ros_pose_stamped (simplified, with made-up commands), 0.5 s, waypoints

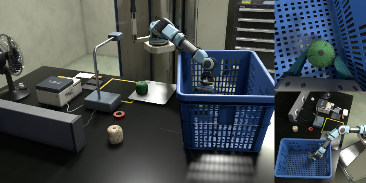R 895 -217 38, 20 -28 -94, -71 -70 5, 71. Camera 2062 -988 841, -84 30 -45, 35 93 -5
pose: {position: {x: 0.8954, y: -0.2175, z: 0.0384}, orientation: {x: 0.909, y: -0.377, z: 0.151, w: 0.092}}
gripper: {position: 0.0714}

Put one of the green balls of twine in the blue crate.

pose: {position: {x: 0.8947, y: -0.2162, z: 0.0383}, orientation: {x: 0.910, y: -0.377, z: 0.146, w: 0.090}}
gripper: {position: 0.0616}
